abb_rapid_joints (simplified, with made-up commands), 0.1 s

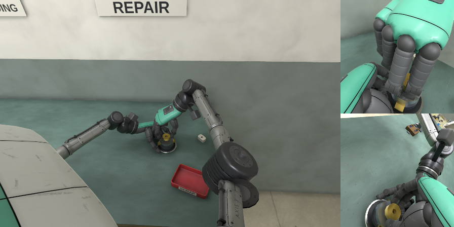R joints 82 14 -63 36 100 -87 -86, 613 -91 66, 0 0 -100, -23 97 0, 25, tips 16 25 125, 24 66 126, 6 64 125, -9 40 62, -21 40 56. L joints 69 7 -65 40 108 -49 -11, 616 -82 14, -37 -60 -71, -85 52 0, 47, tips 15 -6 124, 15 -91 126, 6 -45 63, -10 -43 56, -22 -42 51. Torso joints 240. Base. Camera 41 -168 687, 75 8 -66, 8 -100 -2
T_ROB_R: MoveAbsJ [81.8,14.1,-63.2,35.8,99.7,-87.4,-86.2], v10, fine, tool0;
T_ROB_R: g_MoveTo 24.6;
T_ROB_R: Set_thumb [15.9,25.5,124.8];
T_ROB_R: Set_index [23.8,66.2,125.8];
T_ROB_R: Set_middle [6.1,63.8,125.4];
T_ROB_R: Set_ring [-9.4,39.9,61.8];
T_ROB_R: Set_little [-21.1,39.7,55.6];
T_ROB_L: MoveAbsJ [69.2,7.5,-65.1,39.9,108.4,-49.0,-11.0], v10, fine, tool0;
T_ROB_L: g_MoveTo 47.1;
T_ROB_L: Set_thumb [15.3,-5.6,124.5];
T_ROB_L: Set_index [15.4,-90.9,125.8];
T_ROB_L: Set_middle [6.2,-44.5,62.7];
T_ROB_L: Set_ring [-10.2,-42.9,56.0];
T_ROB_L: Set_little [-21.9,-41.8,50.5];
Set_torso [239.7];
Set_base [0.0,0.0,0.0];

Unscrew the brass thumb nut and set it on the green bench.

T_ROB_R: MoveAbsJ [81.9,13.9,-63.3,35.6,99.5,-87.5,-86.4], v10, fine, tool0;
T_ROB_R: g_MoveTo 26.9;
T_ROB_R: Set_thumb [15.9,24.5,123.8];
T_ROB_R: Set_index [23.8,69.2,124.8];
T_ROB_R: Set_middle [6.1,65.8,124.4];
T_ROB_R: Set_ring [-9.4,40.1,63.6];
T_ROB_R: Set_little [-20.9,39.1,56.7];
T_ROB_L: MoveAbsJ [69.2,7.4,-65.1,39.7,108.5,-49.1,-11.1], v10, fine, tool0;
T_ROB_L: g_MoveTo 32.0;
T_ROB_L: Set_thumb [17.4,-32.9,121.5];
T_ROB_L: Set_index [16.9,-64.2,124.6];
T_ROB_L: Set_middle [6.2,-44.1,63.4];
T_ROB_L: Set_ring [-10.6,-42.4,55.8];
T_ROB_L: Set_little [-21.5,-41.8,50.4];
